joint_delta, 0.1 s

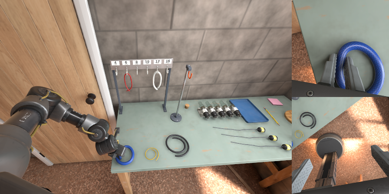R joints 157 -6 142 77 84 72 -131, 487 -313 1501, 0 0 -100, 0 -100 0, 110. L joints 70 43 -122 115 -35 -49 -42, 427 269 866, 37 -4 -93, -11 -99 0, 16. Torso joints 889. Base. Head 18 41. Camera 130 26 1593, 72 23 -66, 30 -95 0

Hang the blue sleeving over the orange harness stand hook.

L500500500499500501500496 B500500500
